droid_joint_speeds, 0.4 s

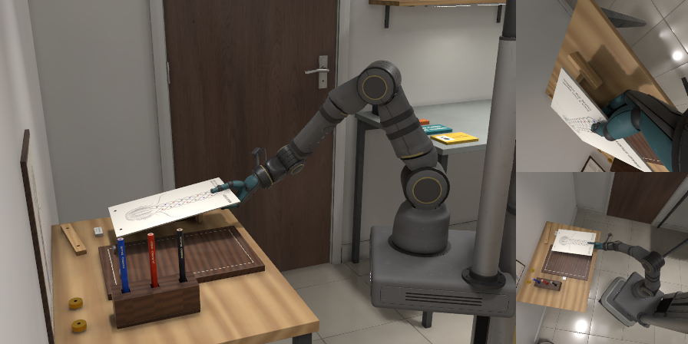R joints -1 19 -16 122 111 45 41, 574 6 100, 84 50 18, 18 5 -98, 0, tips 13 34 104, 17 45 104, 4 45 104. Torso joints 430. Base. Camera 227 1307 613, 17 -93 -32, -99 -17 -1

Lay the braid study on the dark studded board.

[-0.42, -0.24, 0.23, 0.38, 0.95, -0.30, -0.72, 1.00, 0.000, 0.000, 0.000, 0.000, 0.000, 0.000, 0.000, 0.000, 0.000, 0.000, 0.000, 0.000, 0.000]
